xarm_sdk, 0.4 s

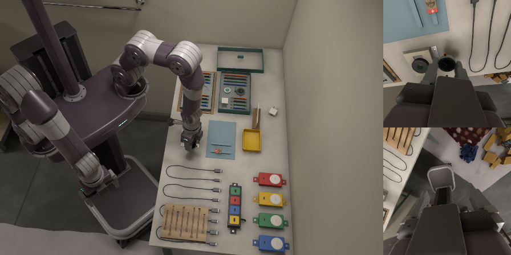R 321 -135 1053, 0 0 -100, 0 -100 0, 94. L 308 281 893, 1 -1 -100, 37 -93 1, 42. Base. Camera 853 -194 2146, -41 36 -84, 66 75 0
right.set_servo_cartesian([320.7, -134.9, 1052.8, 180.0, 0.1, 0.0])
right.set_gripper_position(850)
left.set_servo_cartesian([307.5, 280.8, 893.5, 179.2, 0.0, 21.7])
left.set_gripper_position(383)
base.move(0.0, 0.0, 0.0)

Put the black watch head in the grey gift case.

right.set_servo_cartesian([319.8, -135.2, 1053.0, 179.9, 0.0, 0.0])
left.set_servo_cartesian([236.4, 370.0, 894.8, 179.7, 0.1, -6.4])
left.set_gripper_position(295)
base.move(-0.3, 0.0, 0.0)
